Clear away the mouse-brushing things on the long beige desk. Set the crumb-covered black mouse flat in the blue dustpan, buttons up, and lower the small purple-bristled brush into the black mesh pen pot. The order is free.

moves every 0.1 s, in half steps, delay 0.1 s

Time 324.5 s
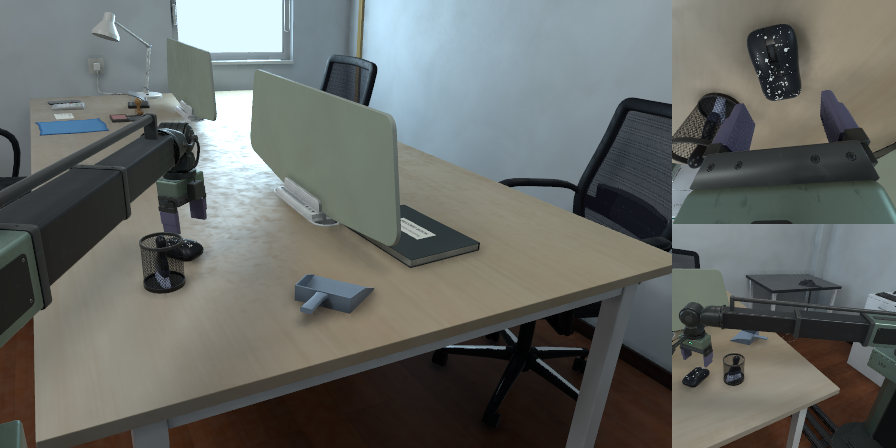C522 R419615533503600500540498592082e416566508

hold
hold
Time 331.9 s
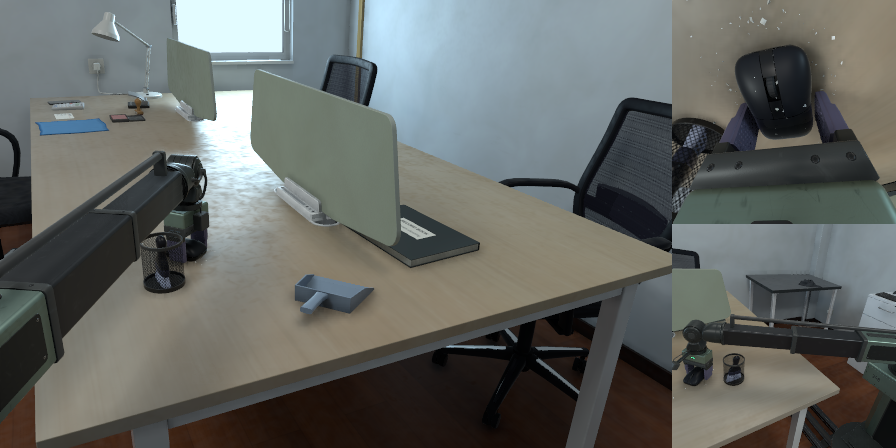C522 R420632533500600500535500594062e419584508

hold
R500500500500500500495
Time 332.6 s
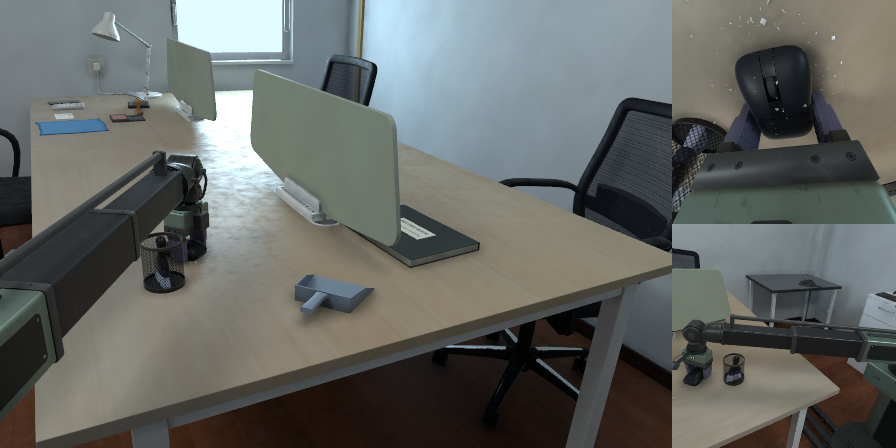C522 R420632533500600500535500594062e419582508

R500452500e500458500
R500446500e500456500
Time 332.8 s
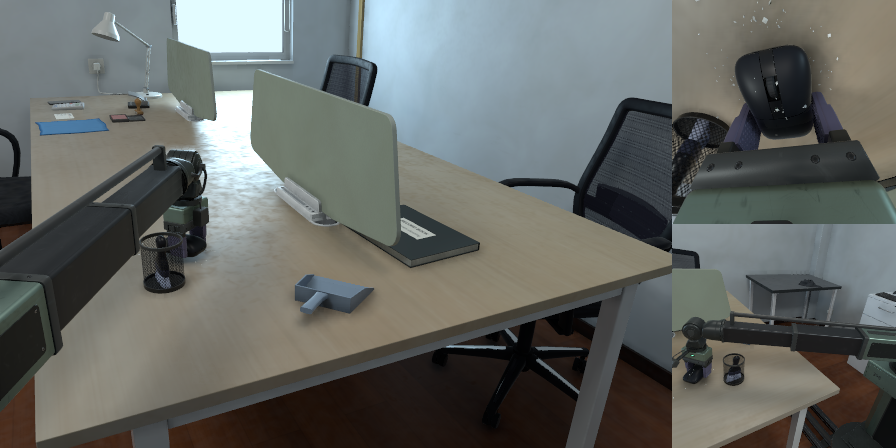C522 R420627533500600500535500594062e419577508

R500446500e500456500
R500450500e500458500
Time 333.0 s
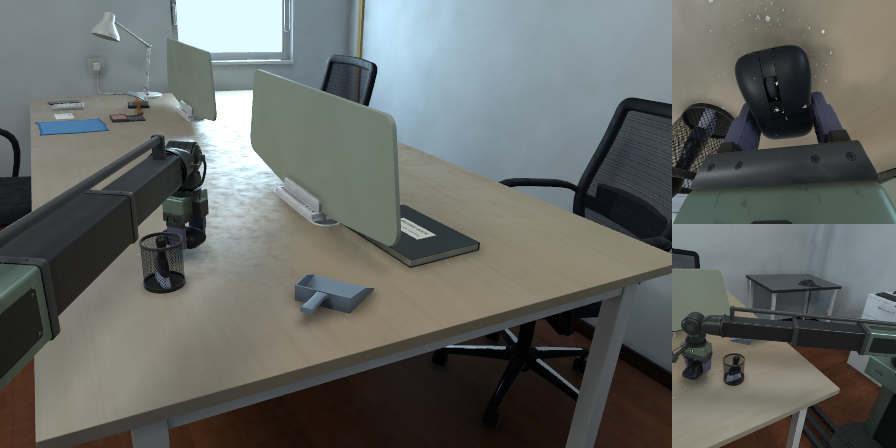C522 R420622533500600500535500594062e419572508

R500464500e500464500
hold
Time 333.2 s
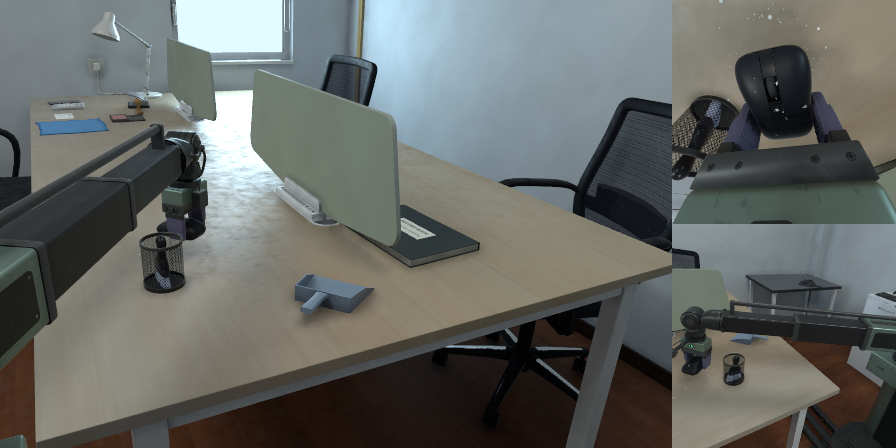C522 R420619533500600500535500594062e419570508

hold
hold
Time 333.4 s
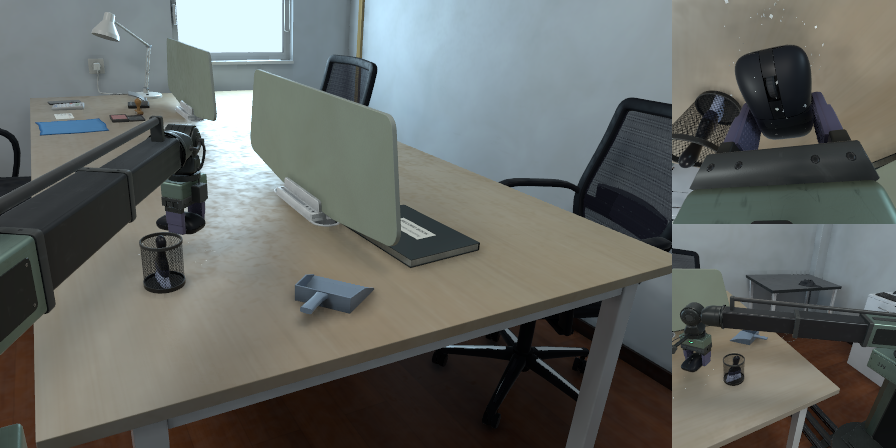C522 R420616533500600500535500594062e419568508

hold
R511500495
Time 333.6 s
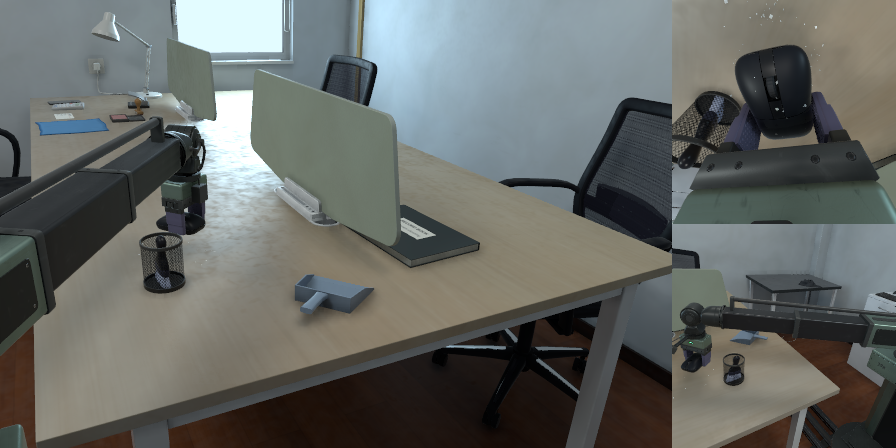C522 R420616533500600500535500594062e419568508

R526500489
R547500478
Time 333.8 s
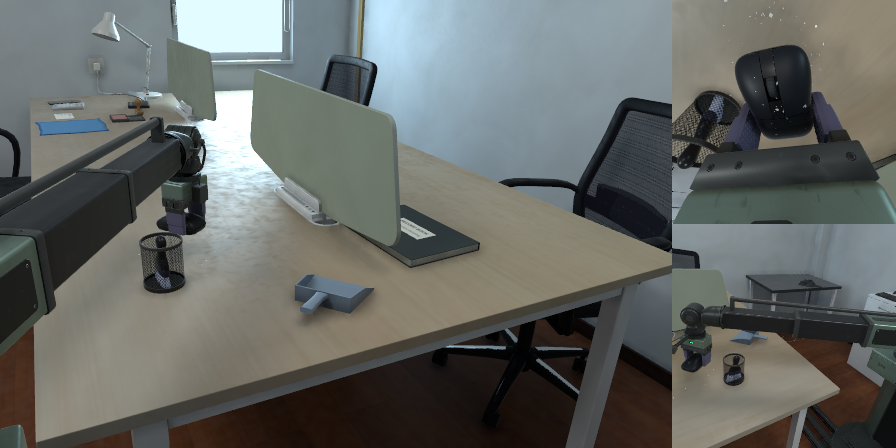C522 R421617533500600500535500594062e420568508

R570500469
R594500459500502500500
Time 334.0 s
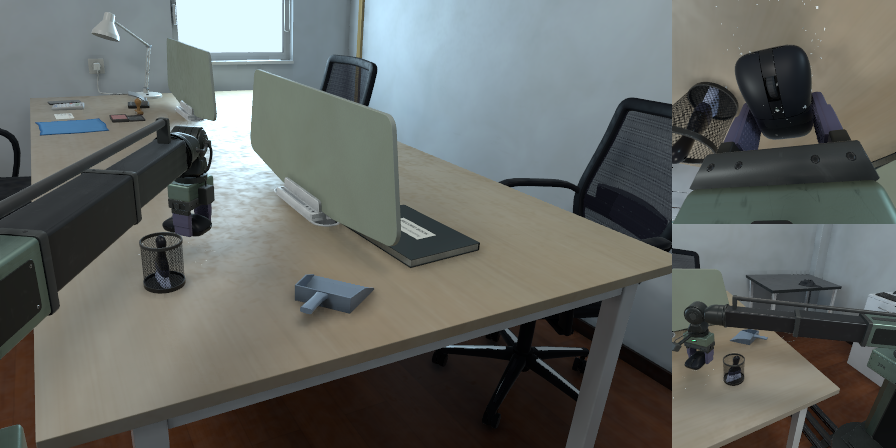C522 R426617531500600500535500594062e424568506

R608500453
R614500451
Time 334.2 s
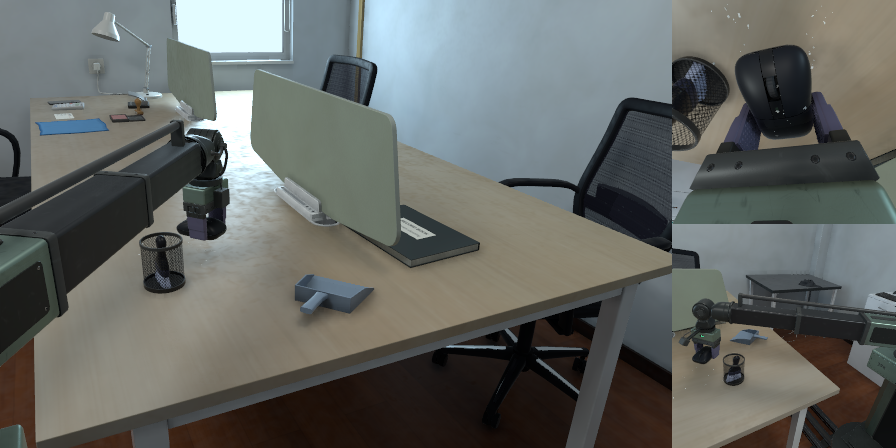C522 R436617526500600500535500594062e433568501

R612500452
R612500452
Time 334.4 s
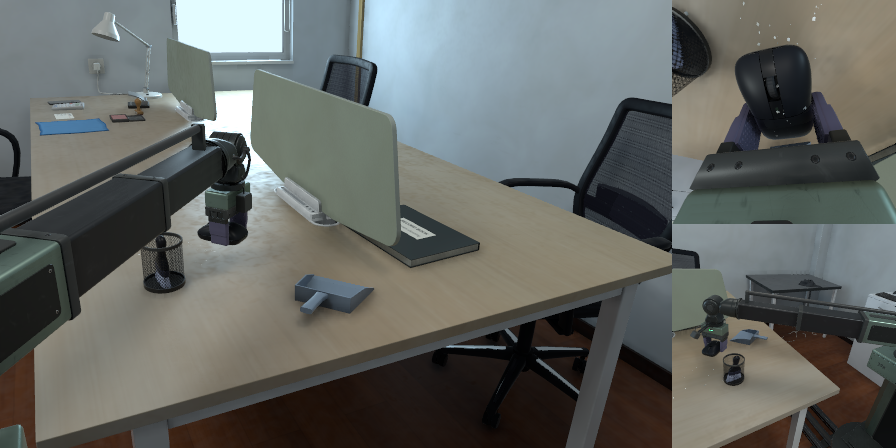C522 R449616521499600500536500593062e444568496

R612500452500502500500
R614500451
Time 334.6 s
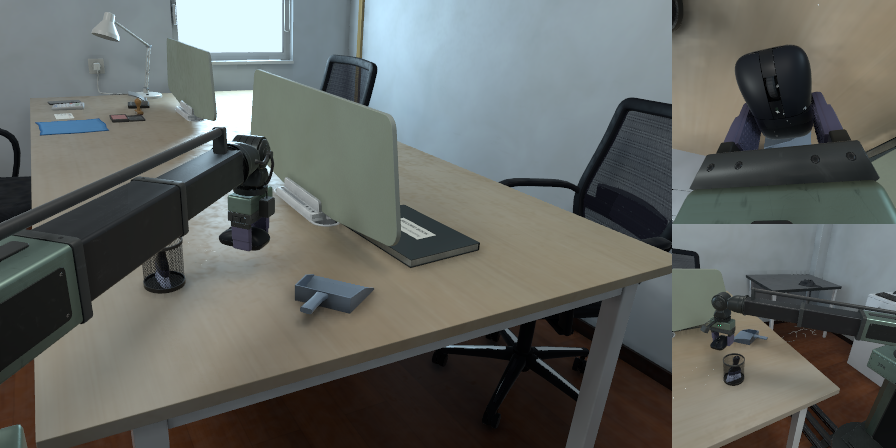C522 R461616515499600500535500593062e455568491

R614500451499502498500
R612500452
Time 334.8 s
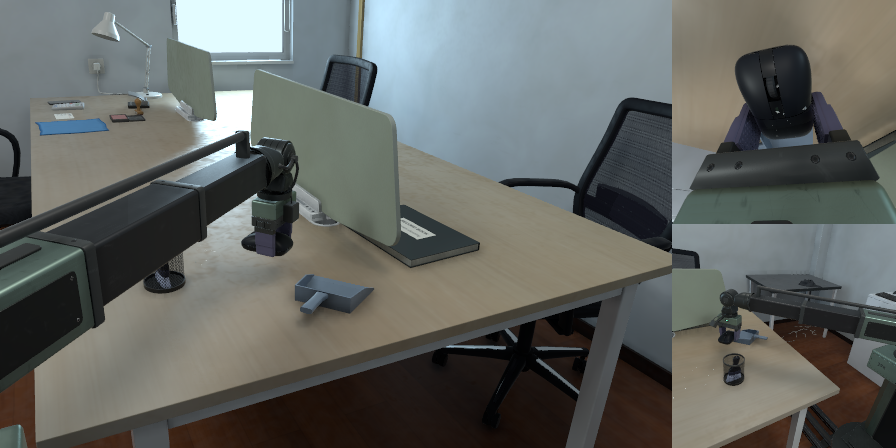C522 R474617509499600500536500593062e466568486

R610500453
R597500458500502500500
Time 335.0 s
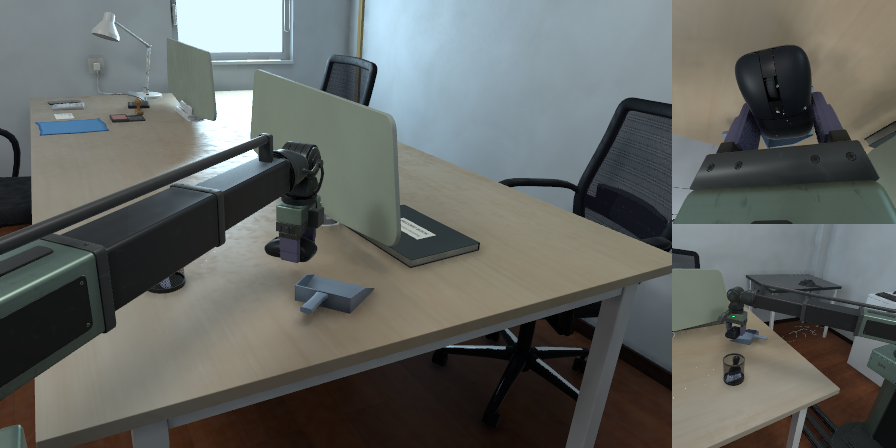C522 R489617502500600500537500593062e482568478

R580500467
R555500477
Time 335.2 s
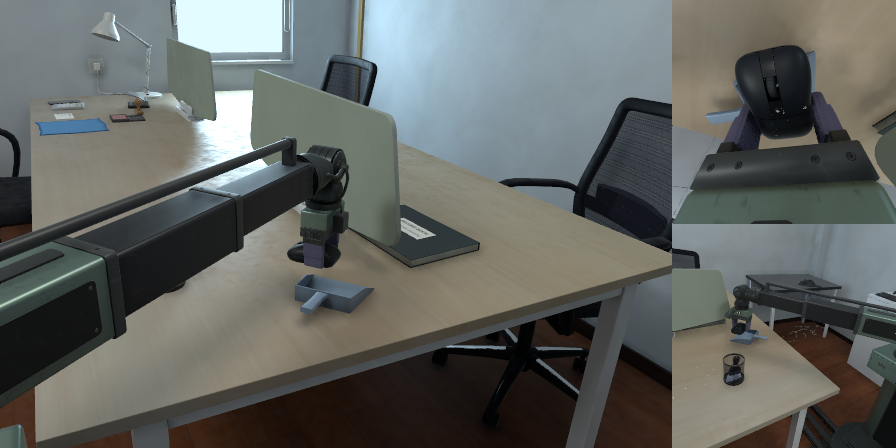C522 R500616498499600500538500593062e490568475

R533500486
R513500495
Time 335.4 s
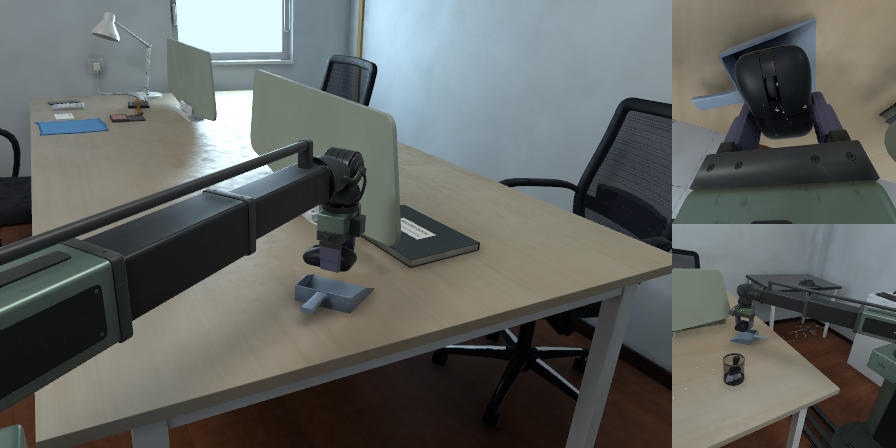C522 R504617496499600500538500593062e493568474

hold
hold
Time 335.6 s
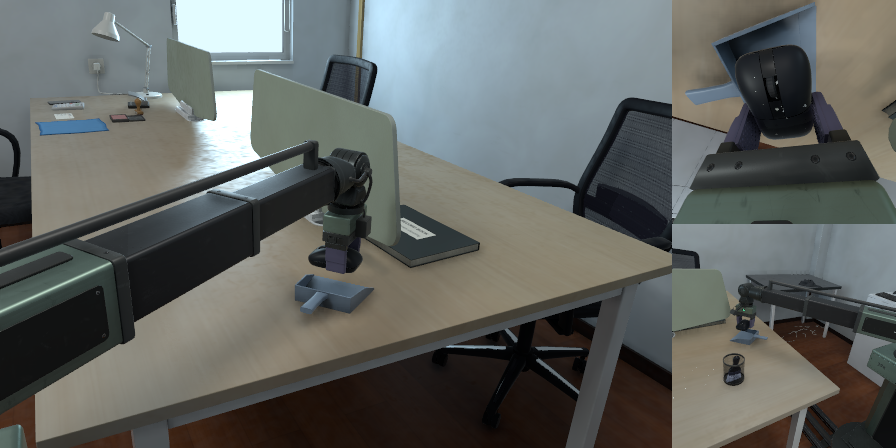C522 R506617495500600500538500593062e494568473

R500504500
R500518500e500518500
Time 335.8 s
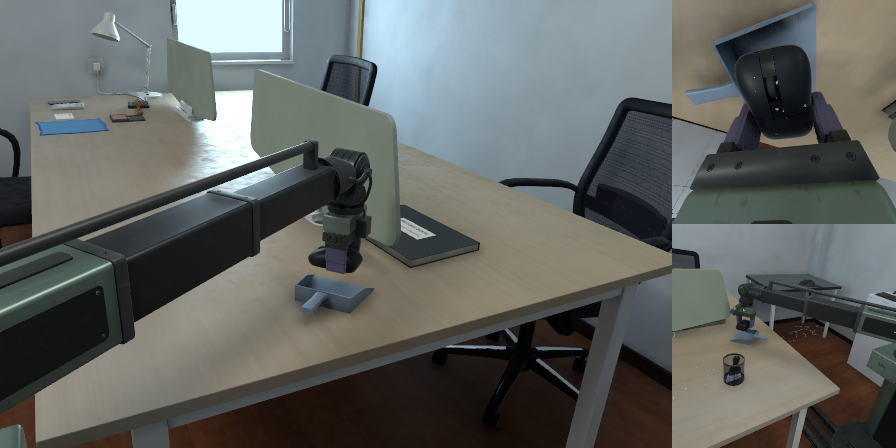C522 R506617495500600500538500593062e494568473

R500534500e500534500
R500548500e500542500
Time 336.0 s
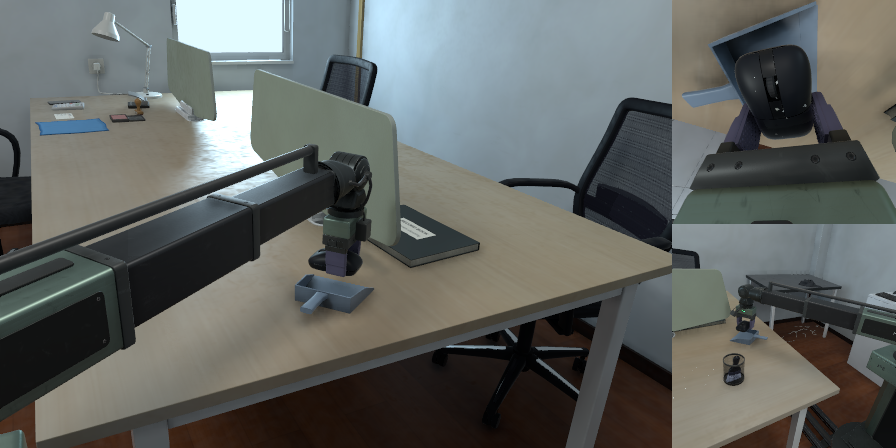C522 R506620495500600500538500593062e494572473

R500552500e500544500
R500552500e500544500
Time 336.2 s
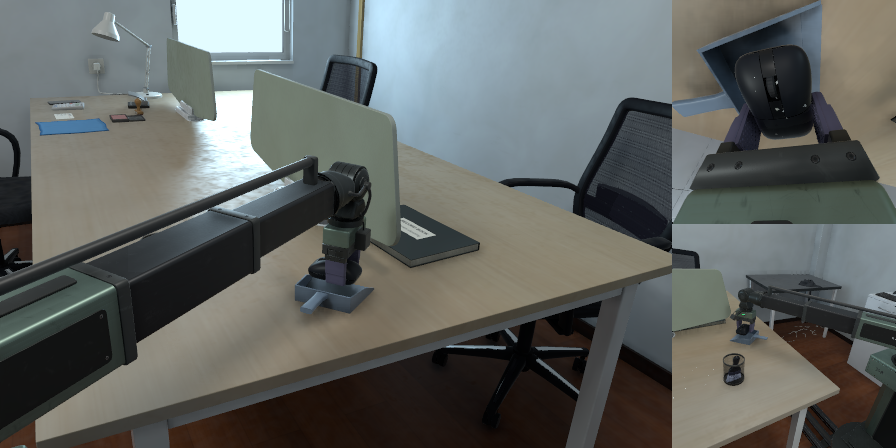C522 R506624495500600500538500593062e494574473

R500544500e500542500
R500528500e500528500
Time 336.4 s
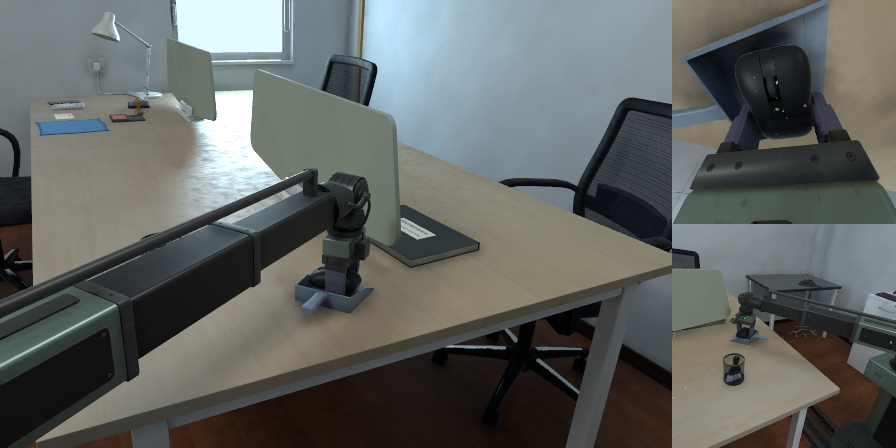C522 R506629495500600500538500593062e494579473

hold
hold
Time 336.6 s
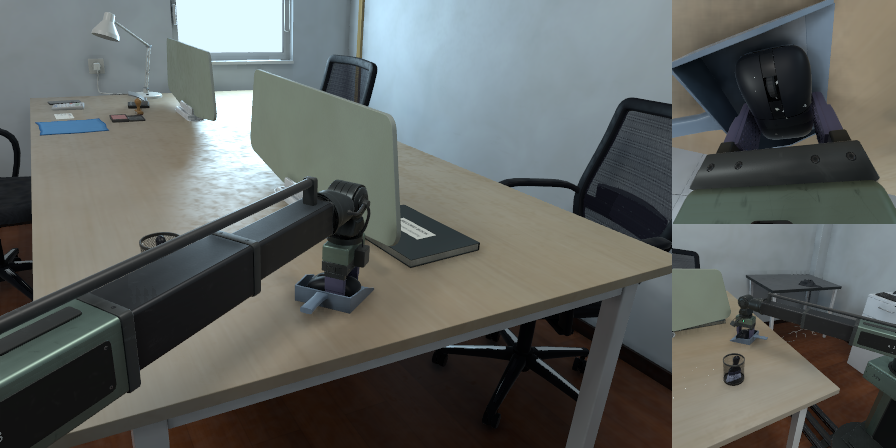C522 R506632495500600500538500593062e494583473

hold
hold
hold
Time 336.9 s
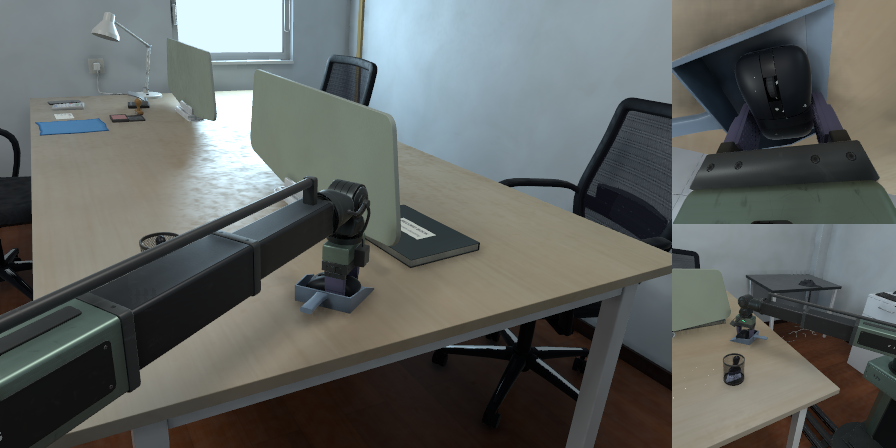C522 R506632495500600500538500593062e494583473

R500500500500500500511
hold
hold
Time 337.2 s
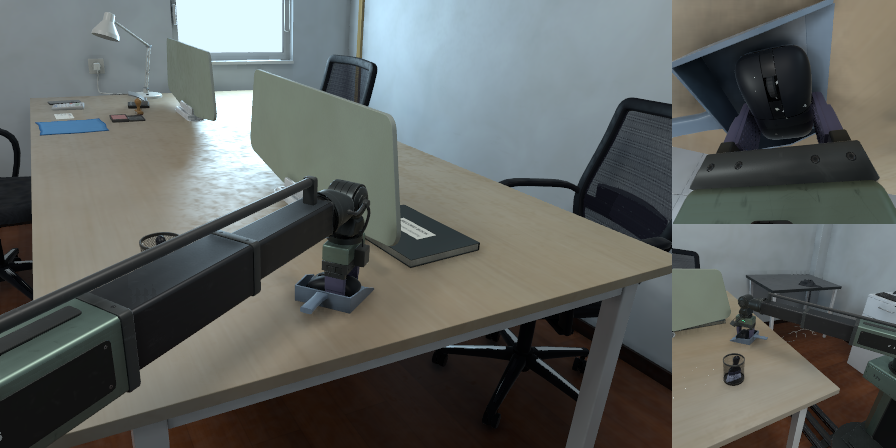C522 R506632495500600500538500593063e494583473

hold
hold
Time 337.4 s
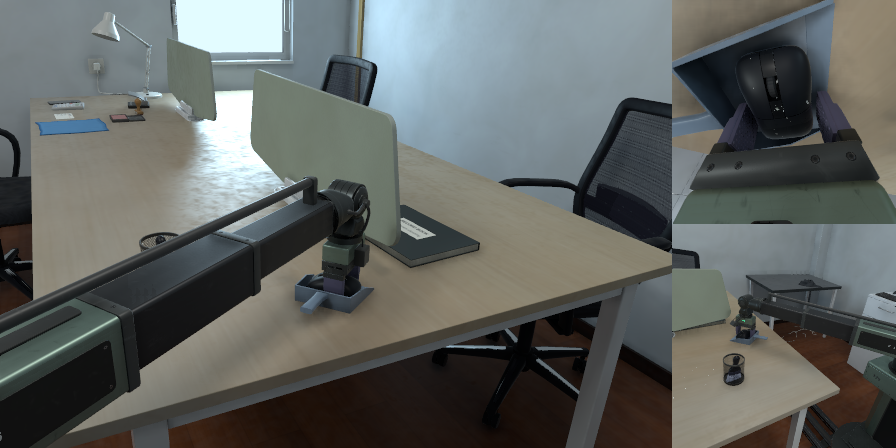C522 R506632495500600500538500593073e494583473

hold
hold
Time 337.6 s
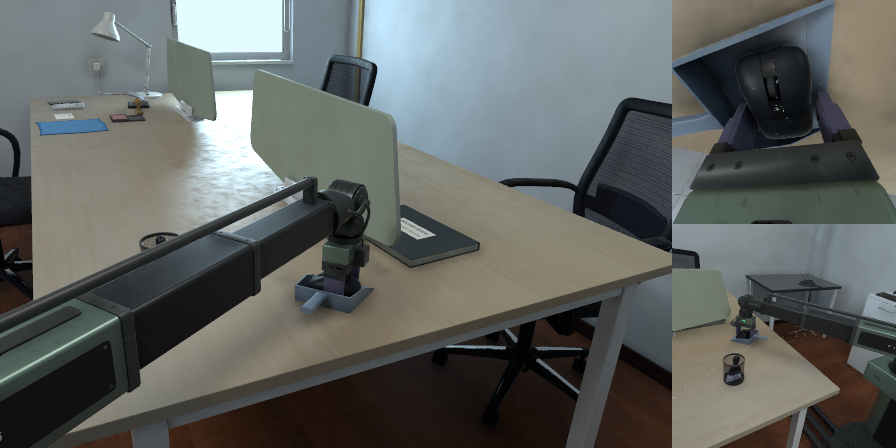C522 R506632495500600500538500593073e494583473

R500494500
R500480500e500480500
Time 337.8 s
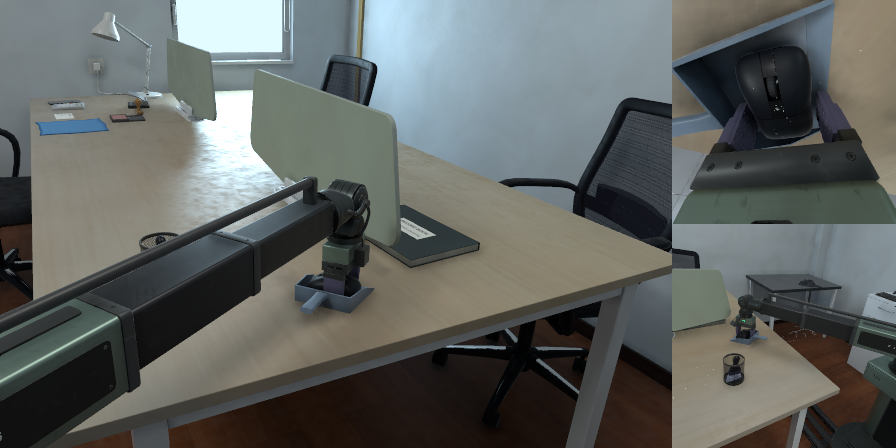C522 R506631495500600500538500593073e494583473

R500464500e500466500
R500452500e500458500
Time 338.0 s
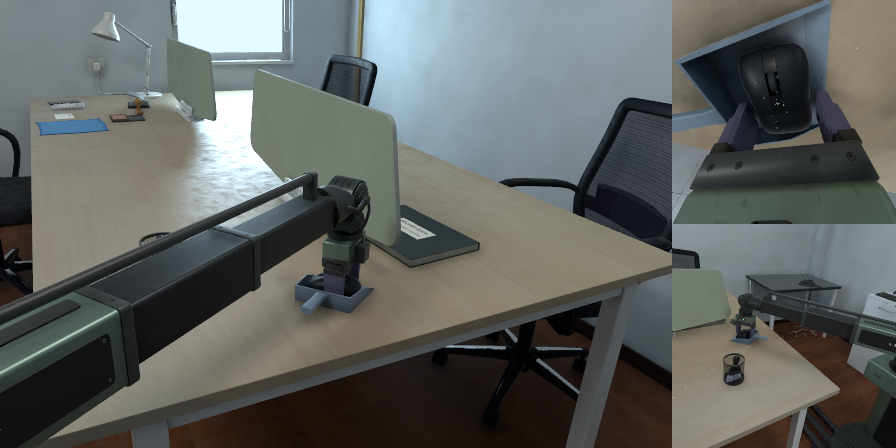C522 R506627495500600500538500593073e494579473

R500444500e500456500
R500442500e500458500
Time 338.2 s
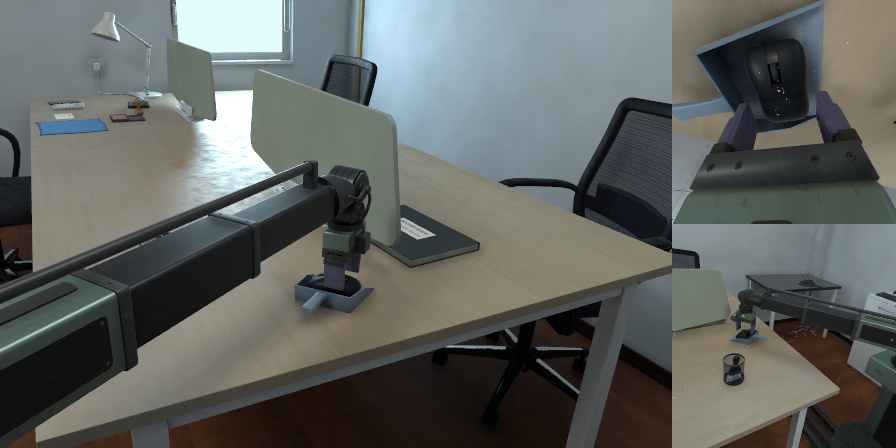C522 R506623495500600500538500593073e494576473

R500444500e500458500
R500444500e500458500
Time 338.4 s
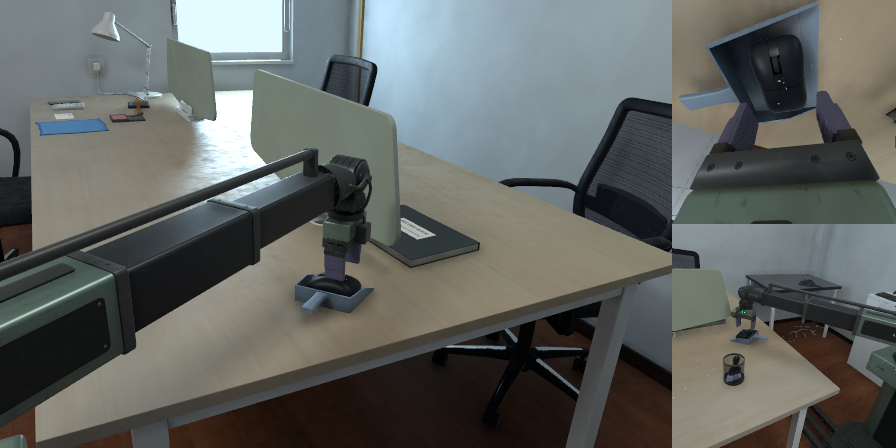C522 R506618495500600500538500593073e494571473

R500444500e500458500
R500448500e500458500
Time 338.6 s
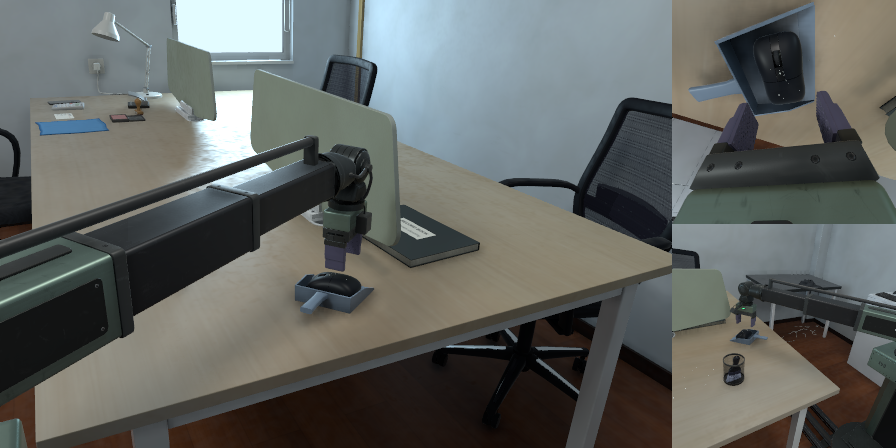C522 R506612495500600500538500593073e494563473

R500458500e500458500
R500476500e500476500
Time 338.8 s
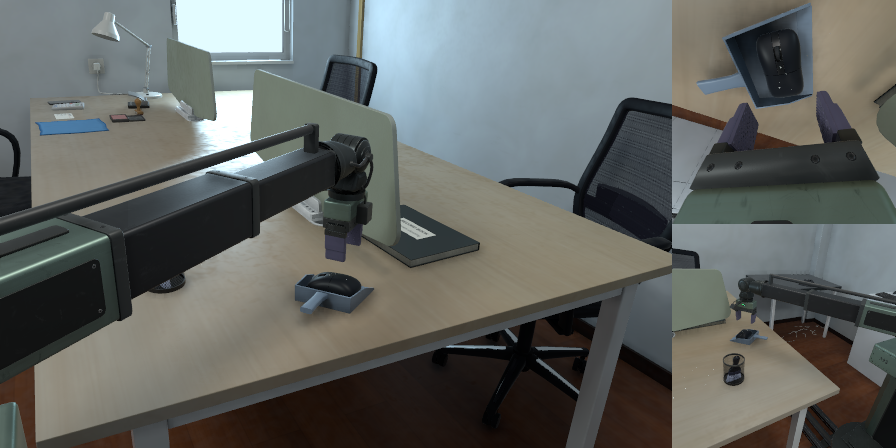C522 R506608495500600500538500593073e494561473

hold
hold
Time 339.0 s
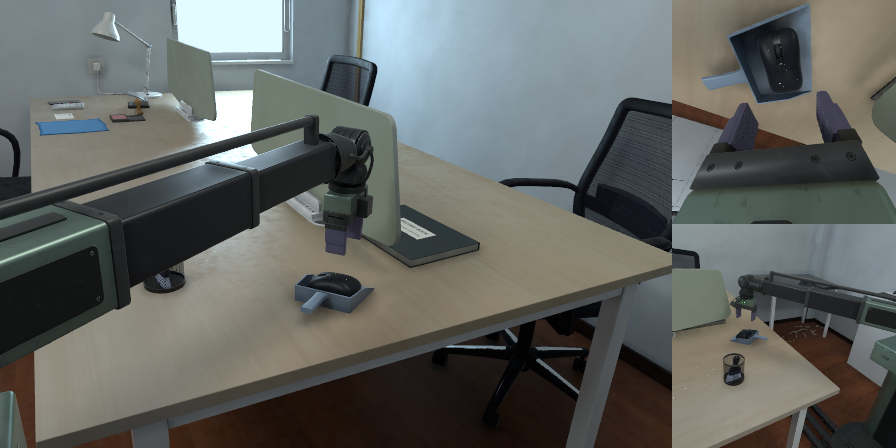C522 R506607495500600500538500593073e494558473

R495500493500500500521
R491500482
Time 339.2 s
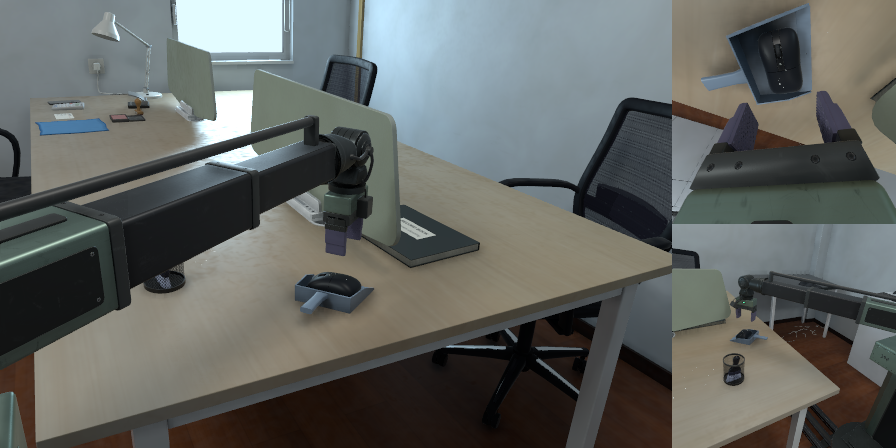C522 R506607495500600500538500593073e494558473

R482500466
R474500452
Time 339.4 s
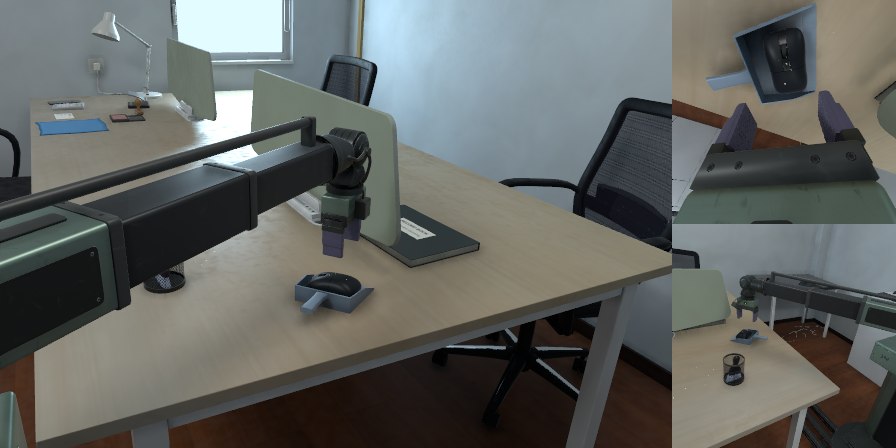C522 R504607491500600500538500593092e492558469

R465500436
R462500429
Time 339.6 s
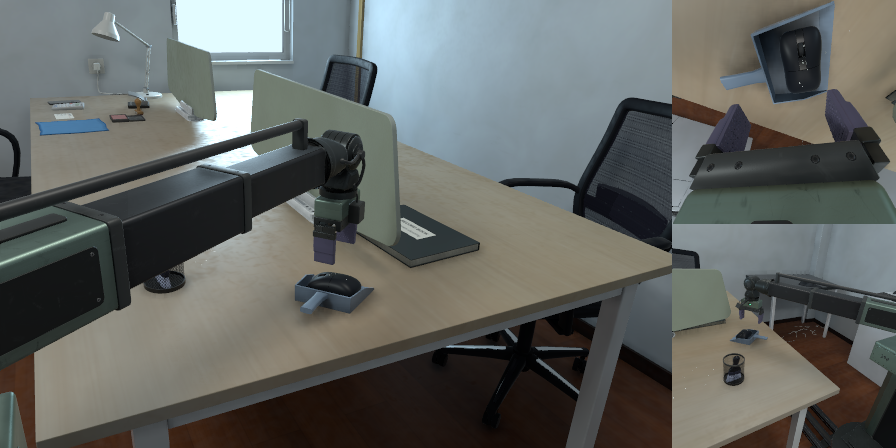C522 R500607484500600500538500593094e488558462

R464500435
R470500448
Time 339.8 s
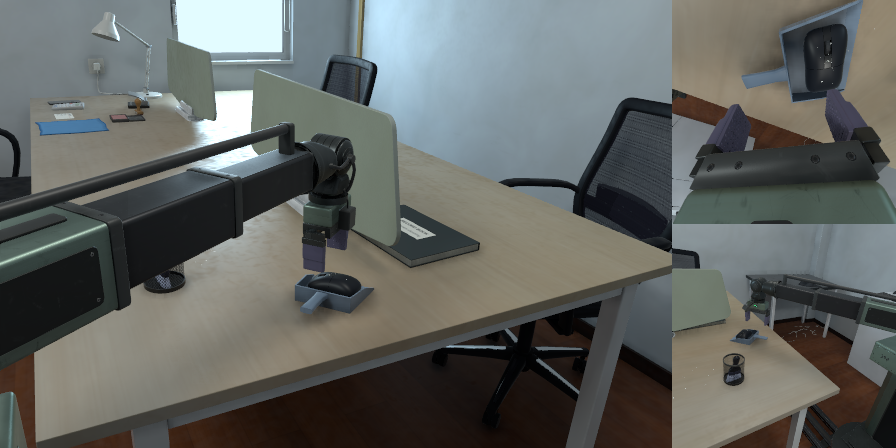C522 R497607478500600500538500593094e486558458

R478500463
R488500477
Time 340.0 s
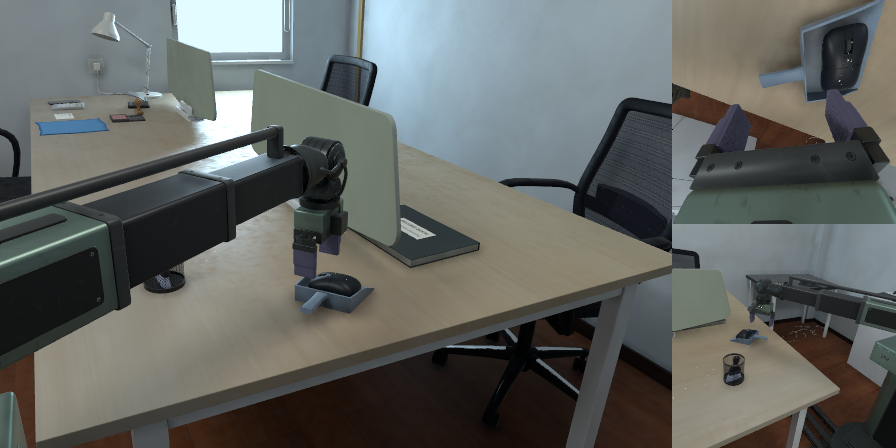C522 R493607473500600500538500593094e482558452

hold
R499500498
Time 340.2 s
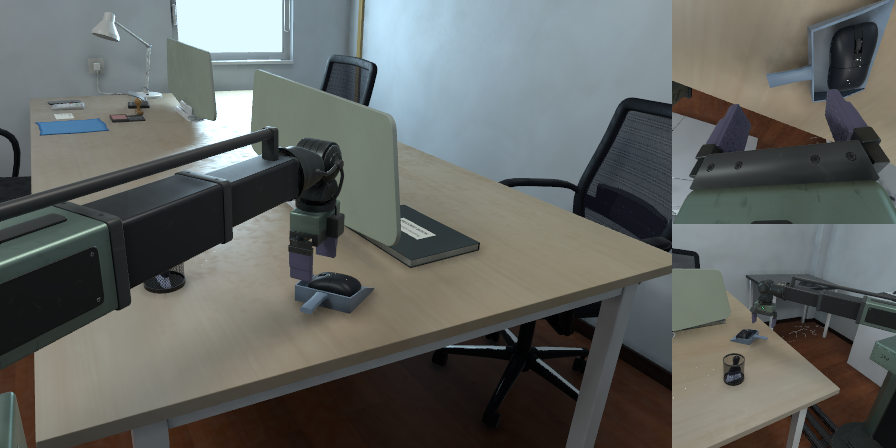C522 R492607471500600500538500593094e480558449

hold
hold
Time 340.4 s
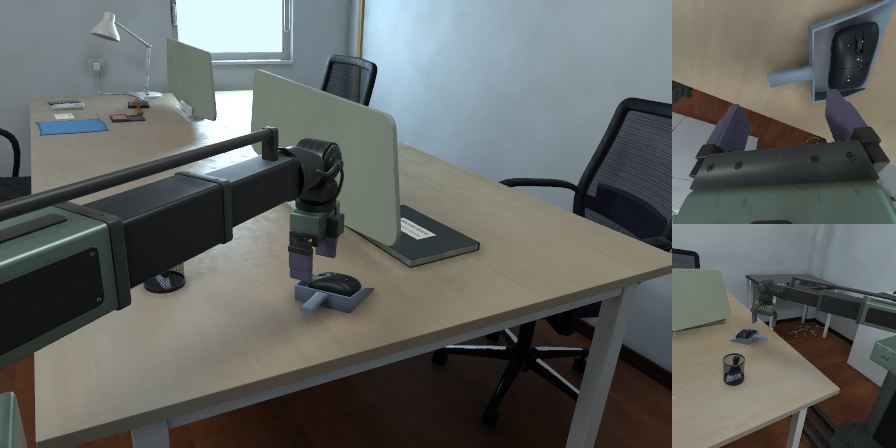C522 R492607471500600500538500593094e480558449

hold
hold
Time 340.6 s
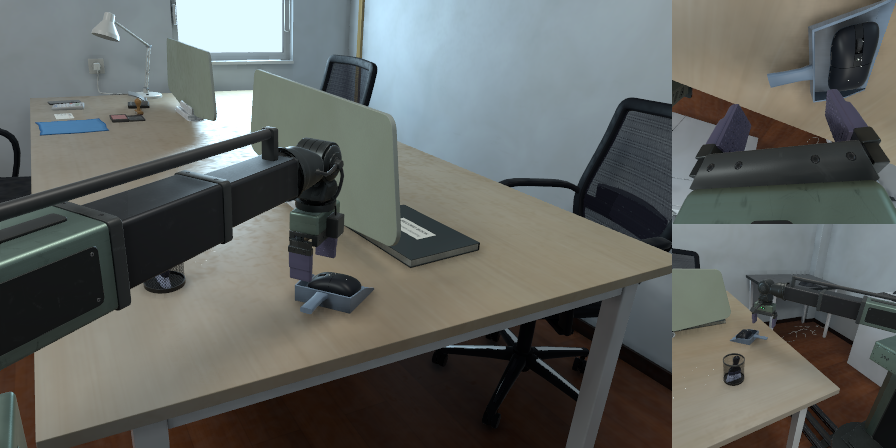C522 R492607471500600500538500593094e480558449

hold
hold
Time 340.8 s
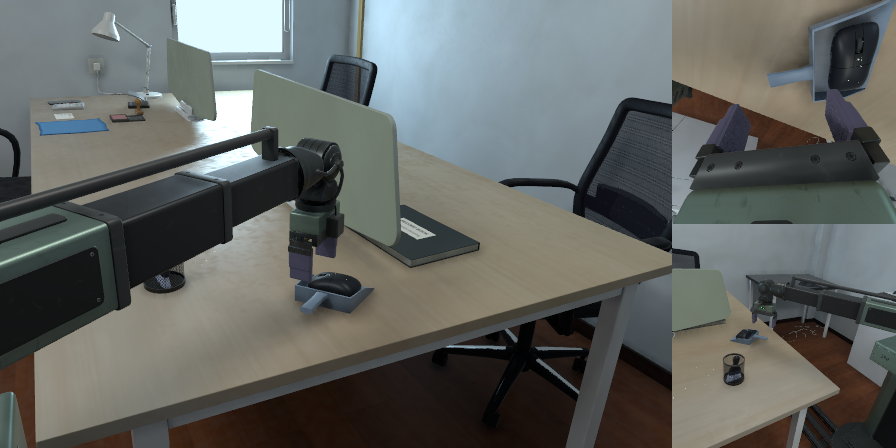C522 R492607471500600500538500593094e480558449

hold
hold
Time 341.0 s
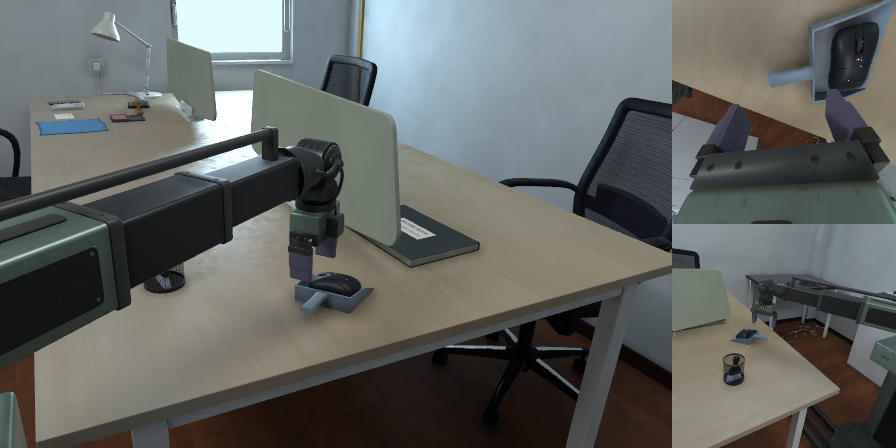C522 R492607471500600500538500593094e480558449

done
